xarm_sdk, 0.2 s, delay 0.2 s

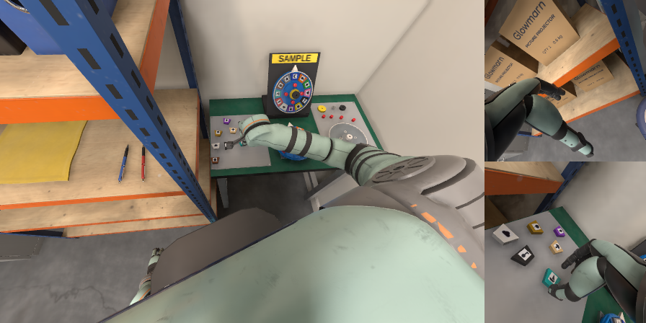R 430 -210 347, 0 0 -100, 97 -24 0, 20, tips 13 17 104, 13 62 105, 5 36 62. L 177 243 81, 0 0 -100, -100 0 0, 81, tips 13 10 103, 18 -89 104, 3 -90 105. Base. Camera 101 -29 902, 39 -22 -89, -42 -91 4
right.set_servo_cartesian([430.4, -210.1, 346.7, 179.9, -0.2, 75.9])
right.set_gripper_position(213)
right.move_thumb(12.7, 16.6, 104.2)
right.move_index(12.5, 62.2, 105.4)
right.move_middle(5.1, 36.4, 62.3)
left.set_servo_cartesian([177.1, 243.5, 80.9, 179.7, 0.0, -90.0])
left.set_gripper_position(850)
left.move_thumb(12.7, 10.4, 103.3)
left.move_index(17.8, -89.0, 104.3)
left.move_middle(3.4, -89.5, 105.2)
base.move(0.0, 0.0, 0.0)

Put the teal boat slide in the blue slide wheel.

right.set_servo_cartesian([430.9, -210.1, 330.6, 180.0, 0.0, 76.5])
right.set_gripper_position(217)
right.move_thumb(12.8, 16.5, 104.2)
right.move_index(12.4, 62.1, 105.4)
right.move_middle(5.0, 36.9, 61.6)
left.set_servo_cartesian([177.4, 243.7, 80.7, 179.7, 0.0, -90.0])
left.move_thumb(12.8, 10.3, 103.3)
left.move_middle(3.4, -89.5, 105.3)
